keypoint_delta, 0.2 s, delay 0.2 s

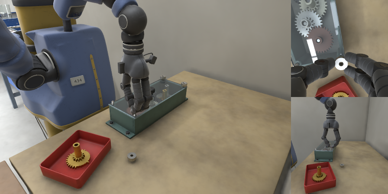R -36 343 571, -1 100 0, 56 0 -83, 17, tips 0 -20 176, 15 19 178, -15 21 178. Base. Camera 1283, 0 48 88, 100 0 0

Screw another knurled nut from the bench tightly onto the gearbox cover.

R500502500509500488493500513t500507498i500494498m500495499 B500500500
